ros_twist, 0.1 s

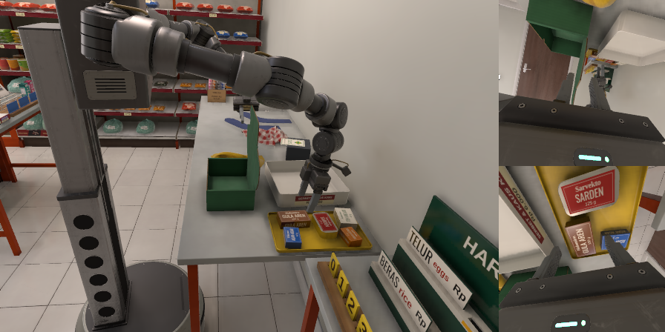R 589 -276 97, -17 2 -98, -12 -99 0, 82. L 499 167 216, -13 -86 -49, 99 -15 0, 30. Base. Camera 182 -997 635, 25 85 -47, 97 -25 5

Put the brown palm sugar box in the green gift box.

right_twist: {linear: {x: -0.005, y: 0.010, z: -0.058}, angular: {x: 0.00, y: 0.00, z: 0.00}}
right_gripper: {position: 0.082}
left_twist: {linear: {x: 0.000, y: 0.000, z: 0.000}, angular: {x: 0.00, y: 0.00, z: 0.00}}
left_gripper: {position: 0.030}
cmd_vel: {linear: {x: 0.000, y: 0.000}, angular: {z: 0.00}}
